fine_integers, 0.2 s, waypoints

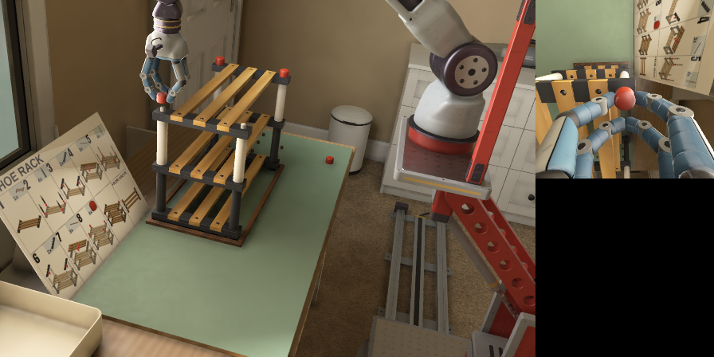R 828 198 363, 0 -1 -100, 100 0 0, 19, tips 18 -17 146, 18 18 146, -18 6 142, -18 -6 142. Base. Camera 331 1356 855, 17 -86 -49, -96 -25 11
82833,19796,36343,22209,22122,-71,1916,1815,-1722,14643,1842,1794,14635,-1842,551,14229,-1842,-553,14208,0,0,0

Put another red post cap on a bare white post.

82867,19702,35810,22221,22123,-17,422,1822,130,13850,1842,-812,13439,-1842,-637,13629,-1842,640,13610,1,-26,0
